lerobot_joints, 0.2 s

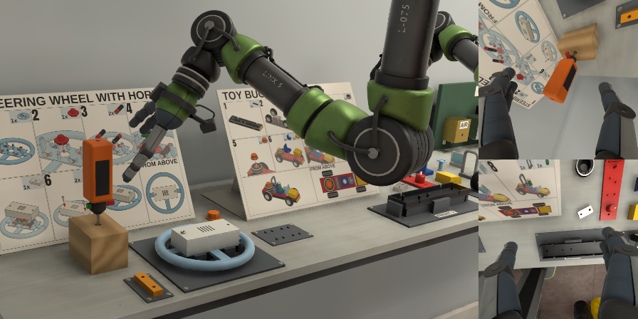R joints 0 24 84 43 -108 84, 619 -139 193, 14 5 -99, 30 -95 0, 126, tips 0 -75 146, 12 74 147, -12 74 147. L joints 36 -6 122 -36 -104 -47, 379 536 215, 44 47 -76, -90 27 -35, 126, tips 0 74 145, 12 -73 147, -12 -73 147. Torso joints 735. Base. Camera -691 721 524, 90 -32 -28, -31 -95 7
{"right_j1.pos": -0.4, "right_j2.pos": 24.3, "right_j3.pos": 83.7, "right_j4.pos": 43.0, "right_j5.pos": -108.1, "right_j6.pos": 83.5, "right_grip.pos": 100, "right_thumb_x.pos": 0.0, "right_thumb_y.pos": -74.8, "right_thumb_z.pos": 145.6, "right_index_x.pos": 11.5, "right_index_y.pos": 73.6, "right_index_z.pos": 146.7, "right_middle_x.pos": -11.5, "right_middle_y.pos": 73.6, "right_middle_z.pos": 146.7, "left_j1.pos": 35.8, "left_j2.pos": -6.0, "left_j3.pos": 121.9, "left_j4.pos": -36.4, "left_j5.pos": -104.1, "left_j6.pos": -47.0, "left_grip.pos": 100, "left_thumb_x.pos": 0.0, "left_thumb_y.pos": 74.1, "left_thumb_z.pos": 145.3, "left_index_x.pos": 11.5, "left_index_y.pos": -72.7, "left_index_z.pos": 146.7, "left_middle_x.pos": -11.5, "left_middle_y.pos": -72.6, "left_middle_z.pos": 146.6, "t1.pos": 734.6, "forward.pos": 0.0, "left.pos": 0.0, "turn_left.pos": 0.0}

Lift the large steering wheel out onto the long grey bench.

{"right_j1.pos": -0.4, "right_j2.pos": 24.3, "right_j3.pos": 83.7, "right_j4.pos": 43.0, "right_j5.pos": -108.1, "right_j6.pos": 83.5, "right_grip.pos": 100, "right_thumb_x.pos": 0.0, "right_thumb_y.pos": -74.8, "right_thumb_z.pos": 145.6, "right_index_x.pos": 11.5, "right_index_y.pos": 73.6, "right_index_z.pos": 146.8, "right_middle_x.pos": -11.5, "right_middle_y.pos": 73.6, "right_middle_z.pos": 146.8, "left_j1.pos": 36.8, "left_j2.pos": -6.3, "left_j3.pos": 121.2, "left_j4.pos": -29.3, "left_j5.pos": -108.1, "left_j6.pos": -36.8, "left_grip.pos": 100, "left_thumb_x.pos": 0.0, "left_thumb_y.pos": 73.7, "left_thumb_z.pos": 145.4, "left_index_x.pos": 11.5, "left_index_y.pos": -73.0, "left_index_z.pos": 146.6, "left_middle_x.pos": -11.5, "left_middle_y.pos": -73.0, "left_middle_z.pos": 146.5, "t1.pos": 734.6, "forward.pos": 0.0, "left.pos": 0.0, "turn_left.pos": 0.0}
